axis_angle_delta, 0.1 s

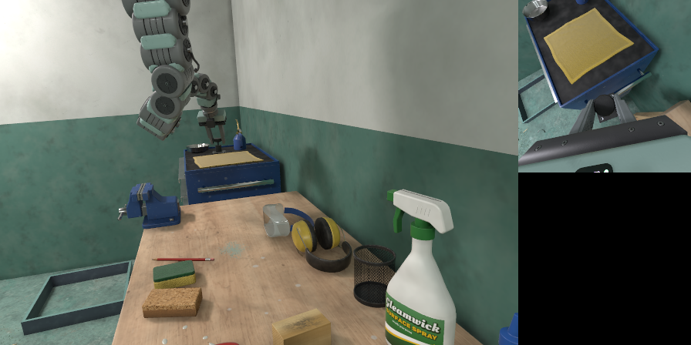R 503 421 233, 36 35 -87, 70 -71 0, 41. Base. Camera -281 -862 434, 60 77 -23, 78 -63 -7

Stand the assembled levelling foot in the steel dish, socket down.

position: 0.0 0.0 0.0; gripper: 3.0
base: 4.5 3.8 2.6
